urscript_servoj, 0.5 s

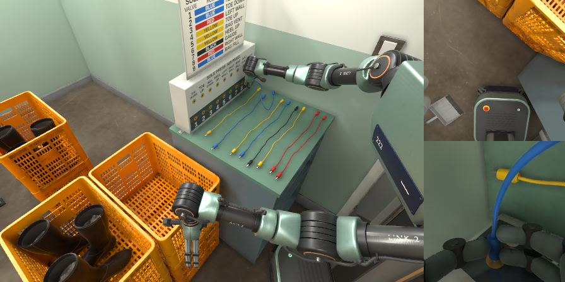R joints 19 53 52 7 -72 -82, 396 -829 73, -11 -68 -73, 44 62 -64, 6, tips 0 -12 130, 12 10 131, -12 12 132. L joints 43 -17 55 -12 -100 100, 615 84 55, 0 0 -100, 0 -100 0, 126, tips 0 75 145, 12 -74 147, -12 -74 147. Torso joints 779. Base. Camera 528 388 823, 6 -69 -72, -100 -7 -2
servoj([0.3244, 0.9304, 0.9049, 0.1303, -1.2486, -1.4225]) # right
rq_move(242) # right
set_thumb([0.000, -0.012, 0.130]) # right
set_index([0.012, 0.010, 0.131]) # right
set_middle([-0.012, 0.012, 0.132]) # right
servoj([0.7579, -0.2961, 0.9632, -0.2167, -1.7391, 1.7424]) # left
rq_move(0) # left
set_thumb([0.000, 0.075, 0.145]) # left
set_index([0.012, -0.074, 0.147]) # left
set_middle([-0.012, -0.074, 0.147]) # left
set_torso([0.779])
set_base([0.000, 0.000, 0.0000])

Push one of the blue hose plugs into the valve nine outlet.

servoj([0.4559, 0.8869, 0.7635, 0.0462, -1.1902, -1.4785]) # right
rq_move(255) # right
set_thumb([0.000, 0.008, 0.115]) # right
set_index([0.012, -0.007, 0.121]) # right
set_middle([-0.012, -0.008, 0.120]) # right
servoj([0.7677, -0.2964, 0.9428, -0.2156, -1.7310, 1.7471]) # left
set_base([0.000, 0.000, -0.0003])
